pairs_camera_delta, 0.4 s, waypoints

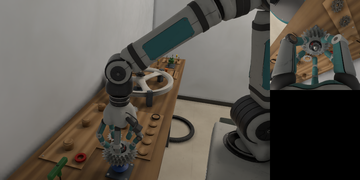R -48 169 639, -3 90 44, -93 -18 32, 65, tips 0 -41 147, 39 -13 147, 24 33 147, -24 33 146, -38 -12 147. Camera 553, 2 -90 -44

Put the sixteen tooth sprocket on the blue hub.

position x=+6 y=-52 z=+43 rotation rx=+2.3 ry=-11.5 rz=+3.4 grip=+14 thumb thumb_x=+0 thumb_y=-7 thumb_z=+0 index index_x=+7 index_y=-2 index_z=+0 middle middle_x=+4 middle_y=+6 middle_z=+0 ring ring_x=-5 ring_y=+6 ring_z=+0 little little_x=-7 little_y=-2 little_z=+0
